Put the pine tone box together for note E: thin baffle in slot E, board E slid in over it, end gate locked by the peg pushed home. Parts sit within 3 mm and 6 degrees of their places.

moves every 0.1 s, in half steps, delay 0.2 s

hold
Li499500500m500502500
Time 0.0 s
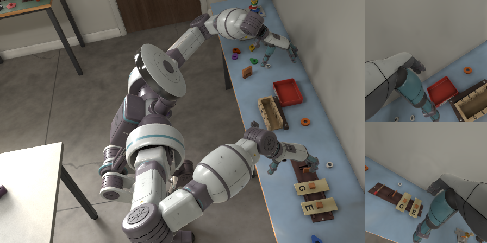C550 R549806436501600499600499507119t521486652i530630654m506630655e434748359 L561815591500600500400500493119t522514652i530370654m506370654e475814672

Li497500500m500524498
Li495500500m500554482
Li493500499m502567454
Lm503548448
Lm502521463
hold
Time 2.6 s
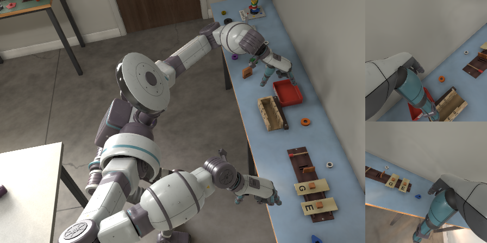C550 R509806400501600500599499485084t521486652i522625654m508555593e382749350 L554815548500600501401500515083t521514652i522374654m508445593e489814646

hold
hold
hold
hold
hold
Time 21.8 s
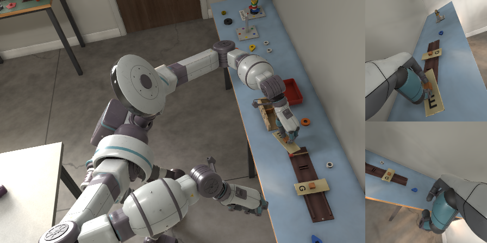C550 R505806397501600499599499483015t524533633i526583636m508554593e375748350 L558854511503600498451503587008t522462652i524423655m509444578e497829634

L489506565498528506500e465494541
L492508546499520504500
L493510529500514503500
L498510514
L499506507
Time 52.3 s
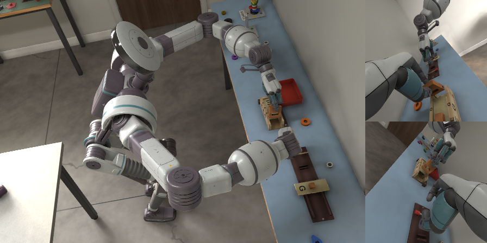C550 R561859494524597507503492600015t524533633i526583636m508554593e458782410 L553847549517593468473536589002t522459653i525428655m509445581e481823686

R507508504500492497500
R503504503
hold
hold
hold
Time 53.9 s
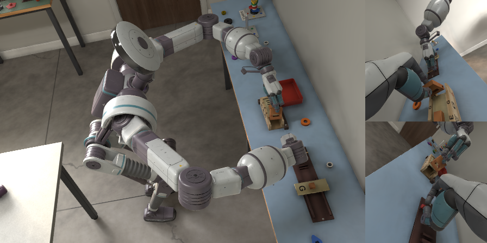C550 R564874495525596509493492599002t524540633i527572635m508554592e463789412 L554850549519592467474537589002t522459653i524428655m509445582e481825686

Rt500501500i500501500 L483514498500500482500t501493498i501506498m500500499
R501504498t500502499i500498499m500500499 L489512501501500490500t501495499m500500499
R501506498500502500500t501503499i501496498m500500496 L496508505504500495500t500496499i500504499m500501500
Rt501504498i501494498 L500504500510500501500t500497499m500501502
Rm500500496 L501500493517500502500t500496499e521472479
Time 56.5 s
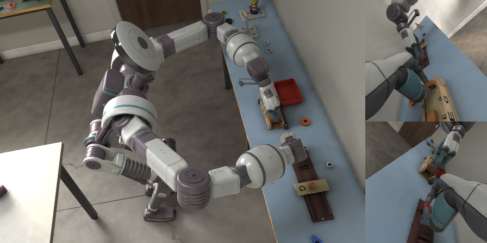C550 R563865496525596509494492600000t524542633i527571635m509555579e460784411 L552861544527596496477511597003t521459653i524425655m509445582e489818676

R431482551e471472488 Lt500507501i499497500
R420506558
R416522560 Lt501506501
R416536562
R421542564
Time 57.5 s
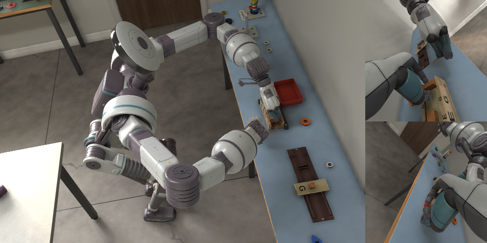C550 R527869524525596509495492600000t524542633i527571635m509555579e457774412 L552860544527596496477510597012t521466653i523422655m509445582e489818676

R496526563e555470556 Lt501500500
R504516544
R506508527
R505504510 Lt501500500
R503502503
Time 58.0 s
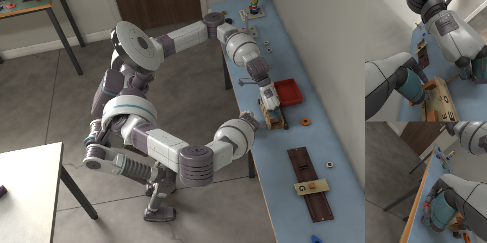C550 R524877540525596509494492600000t524542633i527571635m509555579e469768424 L552860545527596496477510597011t521465653i523422655m509445582e489818676

hold
hold
Lt501499500
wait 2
Lt501499500
hold
R501500498
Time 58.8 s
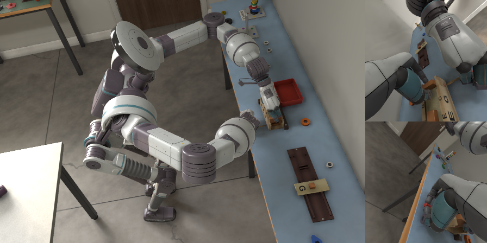C550 R524877541525596509494492600000t524542633i527571635m509555579e469768424 L552860545527596496477510597010t522464653i523422655m509445582e489818676

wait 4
R503500500 Lt500499500
R506500500
R510500501
R510500501
R510500501
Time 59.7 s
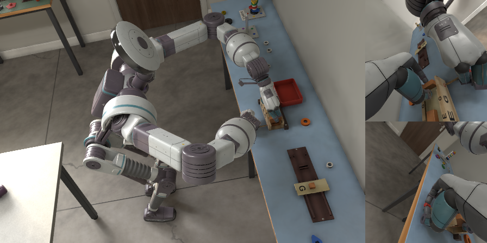C550 R525877541525596509494492600000t524542633i527571635m509555579e470769424 L552860545527596496477510597010t521464653i523422655m509445582e489818676

R510500501
hold
Lt501500500
hold
hold
R503500500500500494500t500502499i500498499
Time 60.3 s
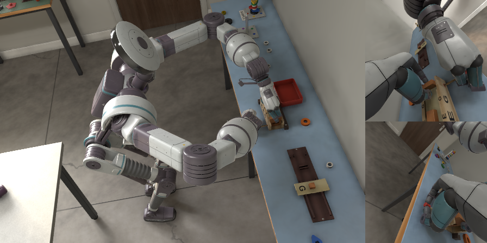C550 R526877541525596509494492600000t525542633i527570635m509555579e470770424 L552861545527596496477510597010t521463653i523422655m509445582e489818676

R503500500501500490500t499500500i500499500
Rt500499500i500501500
R500500500
R493502499t500499500i500502500
R484502497t500499500 Lt501501500
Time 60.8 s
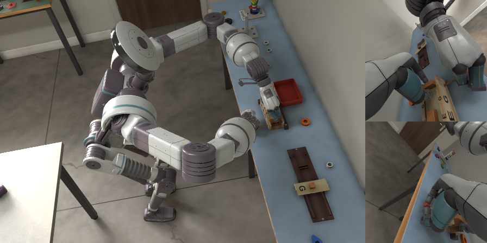C550 R526877541529595510494492599003t525541633i527571635m509555579e470768425 L552861545527596496477511597009t521463653i523422655m509445582e489818676

R479502497t500495500i499505499
R476500497498500499500i499504500
R480502493490492496500t500498500i499504500m500499504
R487504491483486496500t500501500m500500507
R494504492486488498500i500502500m500500507
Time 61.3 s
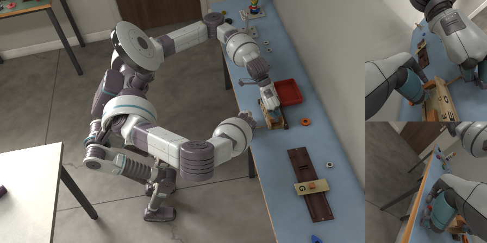C550 R522877540531595508492494600009t525536633i526577635m509555579e468763426 L552861544527596496477510597010t521464653i523422655m509445582e489818676

R498502496493496499500m500500508
Rm500500507
Rm500499506
Rm500500503
hold
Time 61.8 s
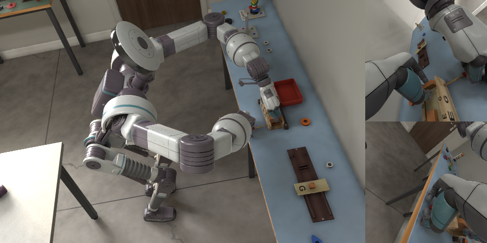C550 R521877539532595503487501599009t525538633i526579635m509555591e469760428 L552861544527596496477510597010t521464653i523422655m509445582e489818676

Rt500502500i500499500
R503502500t499505500i500496500
R504504501
R506504500i501496500
R504500501t500502500i500496500 Lt500501501
R504500501t500502500i500496500
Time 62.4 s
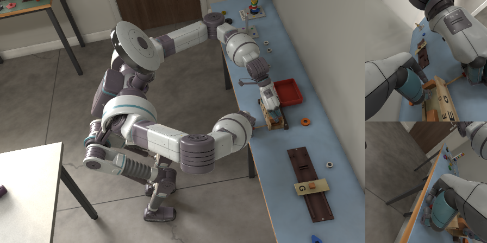C550 R522878539532595503487501599002t524542633i527575635m509554593e469761429 L552861545527596496477510597010t522464653i523422655m509445582e489818676

R504500501t500503500i500496500
R510500501t500504500i500495500
R513500501t500504500
R517500502500500497500t500504500i500495500
R523498501501500496500t500499500i500501501
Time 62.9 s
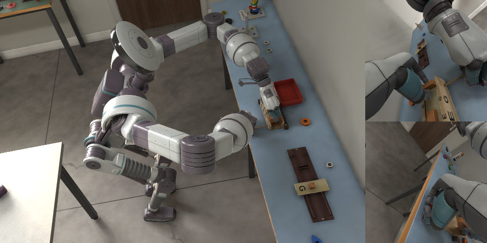C550 R523878539532595503487501599000t524546633i528568635m509554593e470762428 L552860544527596496477510597010t521464653i523422655m509445582e489818676

R531496504501500493500t501505497i501496498m500500499e506496508
R537498503502500491500t502511494i502492495m500499496e508496509 Lt501501500
R544500504502500491500t502515491i502488493e511496512
R546502503501502493500t502514492m500500496e512504511
R547502504501502493500t501513494m500500496
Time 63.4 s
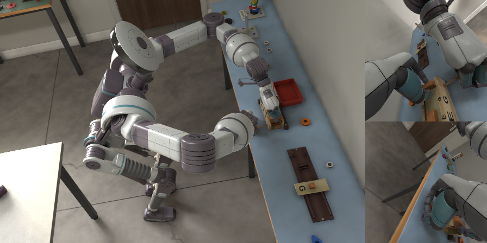C550 R527877540537593505486501599000t525549631i529564632m509554589e471761430 L552860544527596496477511597010t521464653i523422655m509445582e489818676

R547502504501502493500m500500496 Lt501501499
R547502504m500500496
R547500504m500500496
R544500501m500500496
R538500502m500500496 Lt500500501
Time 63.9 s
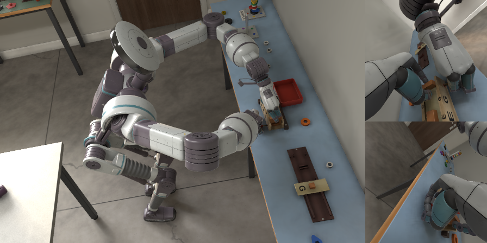C550 R536877541541591505487501599000t525550631i530564632m509554583e474763431 L552861544527596496477511597010t522464652i523422655m509445582e489818676

R533500502i500489495m500501497
R527500502
R523500501m500502499
Rt501513494
hold
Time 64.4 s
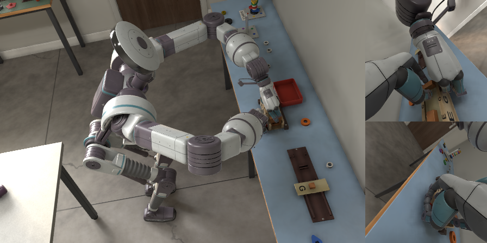C550 R540877541541591505487501599000t525550631i531563633m509555579e475767431 L552860544527596496477511597010t522464653i523422655m509445582e489818676

hold
Rt501513493i500489494
hold
R507500501t501510495i500491495m500499501 L503502500t499504500i499495500m500501504
R496496499t501498499i499505499m500499506 L504498498t499509500i499492500m500502505
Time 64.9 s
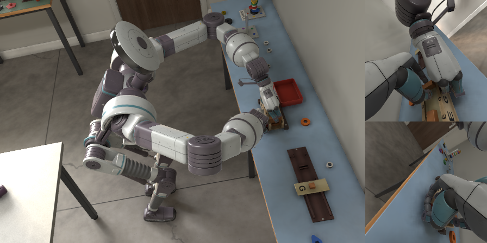C550 R540877541541591505487501599000t524550632i528564633m509556579e475767431 L552860544527596496477511597010t522464653i523422655m509445582e489818676

R476492497500500500500t501483501i498517501m500499510 Lt500512500i499491500m500502505
R451482495t500479502i497522502m500499511 Lt500510500m500501504
R440462496i498518502e464440498 L497498500t501503500
R449436495t500491501i499510501m500500505e454442489 Lm499498505
R464424498e452454482 L499494502t500498500
